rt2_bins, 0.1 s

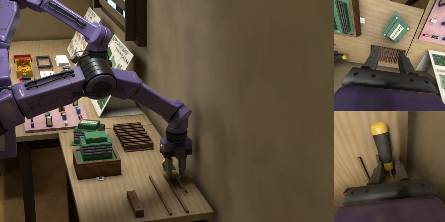R 617 -123 790, 0 2 -100, 100 3 0, 33. L 436 226 975, 0 0 -100, 2 100 0, 54. Base. Camera 120 -1618 1591, 28 90 -35, 96 -29 2

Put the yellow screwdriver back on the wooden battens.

0 128 128 128 128 128 128 164 128 128 128 128 128 128 110 128 128 128
